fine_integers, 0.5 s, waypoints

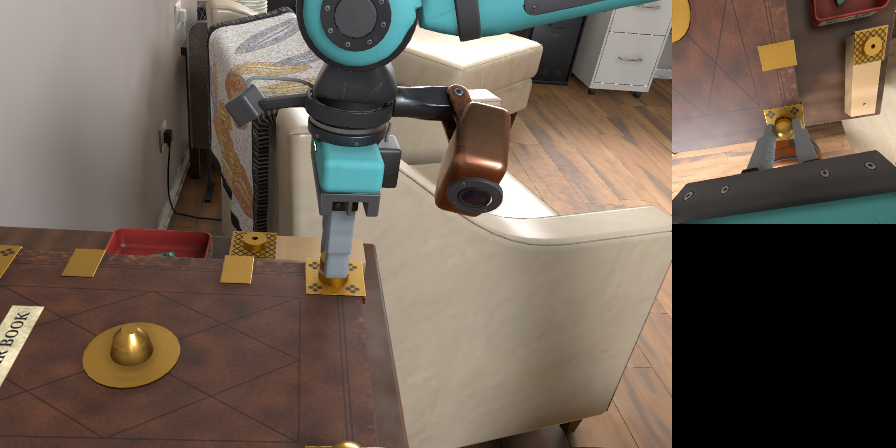R 674 -380 859, 0 0 -100, -36 -93 0, 24. Camera 912 36 1184, -42 -74 -52, -89 45 8
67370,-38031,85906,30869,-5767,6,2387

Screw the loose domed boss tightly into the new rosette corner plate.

67393,-38079,85778,31291,-2855,-28,3887
